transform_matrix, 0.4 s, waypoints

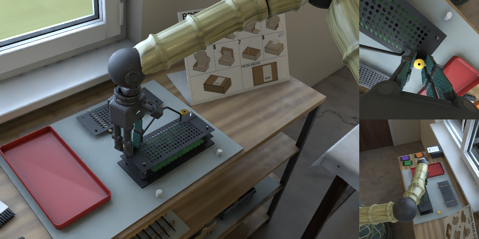R 732 -126 93, 0 0 -100, -9 100 0, 24. Base. Camera 283 406 798, 37 -65 -66, -82 -57 9
matrix: -0.996 -0.087 -0.001 0.732 -0.086 0.996 -0.002 -0.126 0.002 -0.002 -1.000 0.093; gripper: 0.024
base: 0.000 0.000 0.000

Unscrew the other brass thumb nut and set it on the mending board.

matrix: -0.773 0.634 -0.002 0.731 0.634 0.773 -0.001 -0.126 0.001 -0.002 -1.000 0.093; gripper: 0.035
